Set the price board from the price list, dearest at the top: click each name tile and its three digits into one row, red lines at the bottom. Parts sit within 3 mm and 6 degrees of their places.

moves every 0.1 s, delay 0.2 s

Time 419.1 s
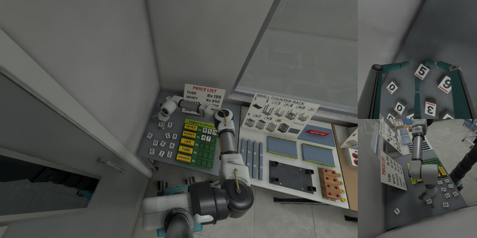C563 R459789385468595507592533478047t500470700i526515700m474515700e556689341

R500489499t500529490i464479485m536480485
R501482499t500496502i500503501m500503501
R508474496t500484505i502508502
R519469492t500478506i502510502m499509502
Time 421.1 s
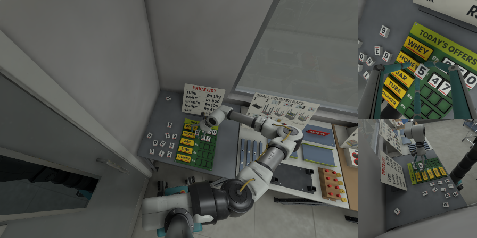C563 R534777360468595508592533478044t500472700i525514700m475514700e623673306

R557502479
R548504482m504499499
R534507487
R522509491m505499499
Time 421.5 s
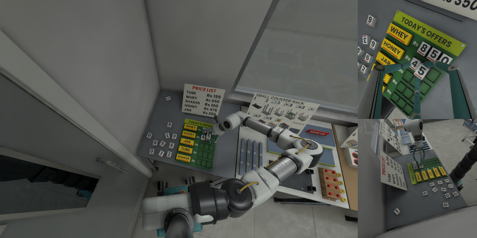C563 R553778353468594508592533478044t500472700i525514700m475514700e632670291

R511508495
R505506497
hold
Ri495500499
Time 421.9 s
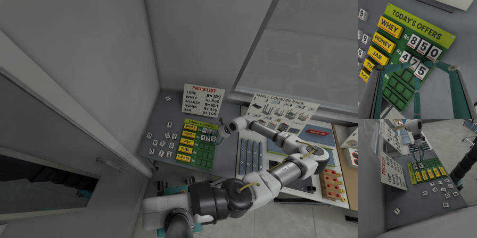C563 R559781351468595507592533478044t500472700i525514700m475514700e633670287

R499500499m505500499
hold
Rm506500499
hold
hold
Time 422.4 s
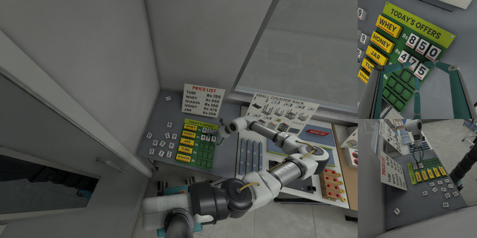C563 R559781351468595507592532478044t500472700i525514700m475514700e633670287

R498502498
R498506498500499500500m506499499
R498510498m506499498
R498511499t500498500i497501499m504500498
R498508499t500494500i501503499m499503499
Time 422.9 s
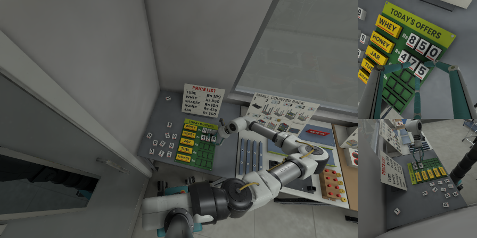C563 R559783351468595507592532478044t500472700i525514700m475514700e633671288

R498505499i501503499m498503499
R499501499i502503499m497503499
R499498499i502502500m497502500
R498490499499500496500i503500501m497501501
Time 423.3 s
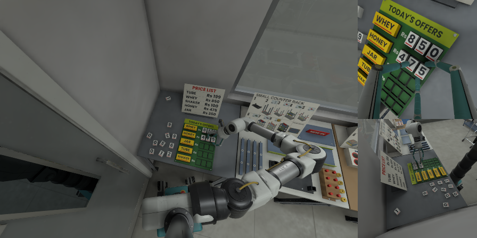C563 R559786351468595507592533478052t500466700i526517699m474517698e633672289

R496483498498500491500
R491484490498500488500m499499501
R488490481497500486500e493495516
R488497479497500485500
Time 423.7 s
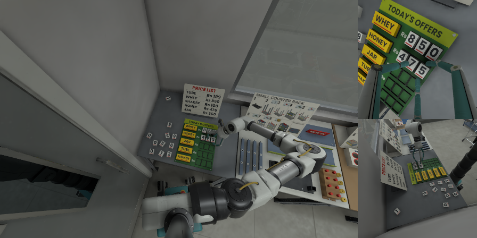C563 R558782350474597506594526478056t500466700i530517700m471518699e632671290

R490503483497500486500
R493509490498500490500
R496515495499500494500
R498518497
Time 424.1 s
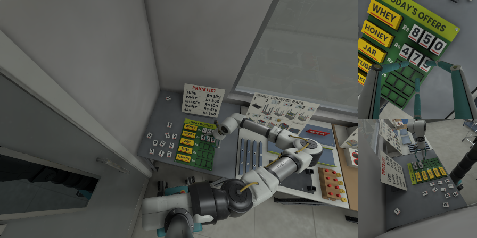C563 R556783345489599503597512477055t500466700i530517699m470517700e629670297

R499522496
R500521496i503503503
Ri505504506
Ri507505508
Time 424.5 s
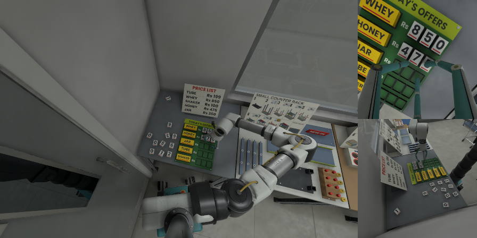C563 R557785346492600505597509477052t500466700i526514694m470517700e628672300

Ri508507509
Ri509508510
Ri511509511
R499515495t500499499i512510511
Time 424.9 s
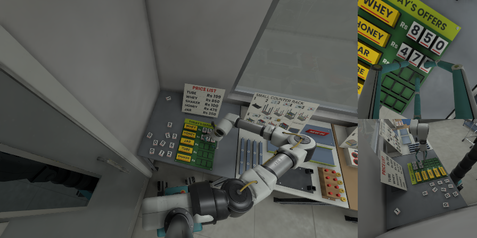C563 R557786347493600506597508477051t500466700i525513693m470517700e628672301

R499508495
R499499495495501502500
R497492497496505503500i512510508
R493487500497512504500t500501501
